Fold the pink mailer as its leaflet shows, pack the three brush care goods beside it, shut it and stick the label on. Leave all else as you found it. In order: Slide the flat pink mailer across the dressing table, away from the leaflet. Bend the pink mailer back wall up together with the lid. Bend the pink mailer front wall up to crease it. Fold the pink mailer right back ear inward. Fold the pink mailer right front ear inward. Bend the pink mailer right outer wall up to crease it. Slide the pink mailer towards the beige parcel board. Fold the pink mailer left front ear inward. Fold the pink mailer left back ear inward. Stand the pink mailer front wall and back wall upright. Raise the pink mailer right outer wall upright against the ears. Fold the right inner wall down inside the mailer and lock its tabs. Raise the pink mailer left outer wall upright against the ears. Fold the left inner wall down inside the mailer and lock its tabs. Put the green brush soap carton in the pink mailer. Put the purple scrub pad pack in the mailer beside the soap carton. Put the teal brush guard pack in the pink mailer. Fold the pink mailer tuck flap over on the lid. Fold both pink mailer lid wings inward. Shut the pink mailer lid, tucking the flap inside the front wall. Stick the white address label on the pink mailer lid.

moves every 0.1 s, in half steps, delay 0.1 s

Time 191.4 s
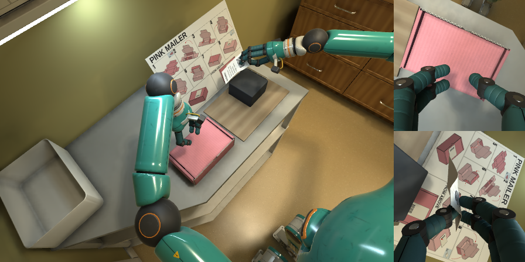C562 R527650398414545525451414487000t500493646i512507647m488505647e647620360 L477655328519598493454503411025t500522646i512479646m488479646e467615260

R469502458499524498500e473512511 L482498512502524499500
R460502440501530497500e453526517 L475496519504532499500
R451500420501538494500m500498499e427530524 L468496524503540498500
R447498406499544496500e388520527 L476498518502532499500
R443498394499546496500e350500523 L488500508
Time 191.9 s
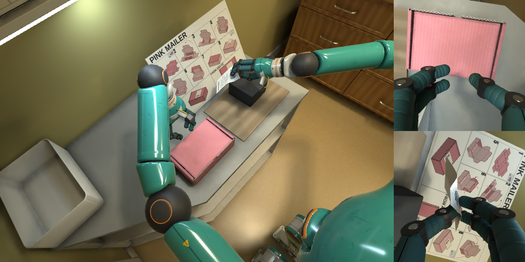C562 R518651384424548544446416500000t500492645i512507647m488505647e637625363 L471654332519598491433506426025t500522646i512479646m488479646e474613266

R446498387502546496500t500505499m500497499e320496507
R451500384506546498500t500505498e308512486
R464502396507540500500e329520467
R481508421506528501500
R489508440504520502500t500504499
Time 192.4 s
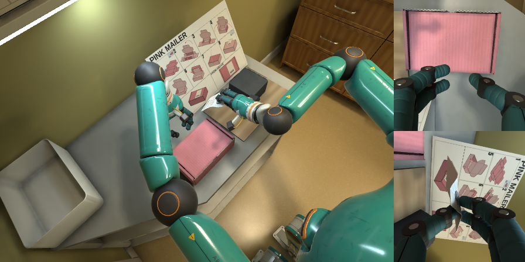C562 R505650355448547571450416519000t500493645i512507647m488506647e592627363 L470654333518598490429506430025t500522646i512479646m488479646e476612268

R490510442503518501500t500503499m500497499e419482465
R485510438503518501500e411410456
R483510435506522501500e401362434
R486512432507526503500t500504498e397372407
R482512433507526503500e405418397
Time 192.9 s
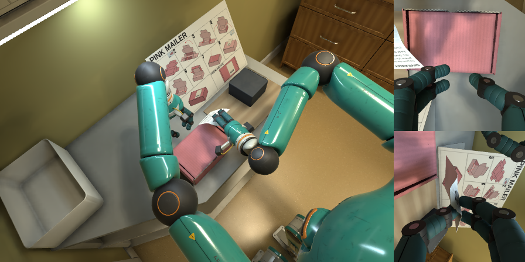C562 R502653338461542582456414524000t500493646i512507647m488506647e567613350 L470654333518598490429506430025t500522646i512479646m488479646e476612268

R470516441504522502500e421462404
R462518451502516503500e440482417
R463520460501508502500e456488431
R473520470e473498456
R486510486e489498481
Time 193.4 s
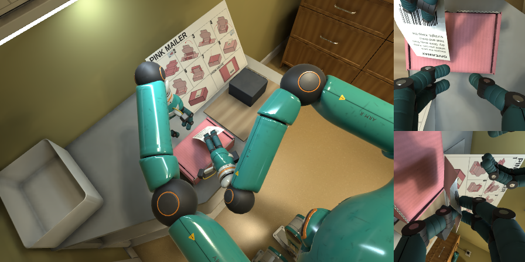C562 R494657323475537589463411527000t500493645i512507647m488506647e547601326 L470654333518598490429506430025t500522646i512479646m488479646e476612268

R496504498
hold
hold
L500500500
hold
